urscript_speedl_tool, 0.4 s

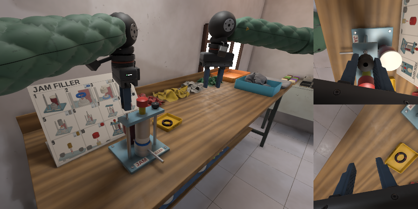R 221 182 594, 0 100 -1, -100 0 -6, 39. L -94 207 448, 0 100 -1, -44 1 90, 28. Base. Camera 443, 1 42 91, 100 -2 0

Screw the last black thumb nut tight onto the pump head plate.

speedl(in_tool([0.002, 0.001, -0.001, 0.00, 0.00, 0.00]), a=5) # right
rq_move(165) # right
speedl(in_tool([0.001, -0.003, 0.015, 0.01, 0.00, -0.52]), a=5) # left
rq_move(213) # left
set_base([0.000, 0.000, 0.000])
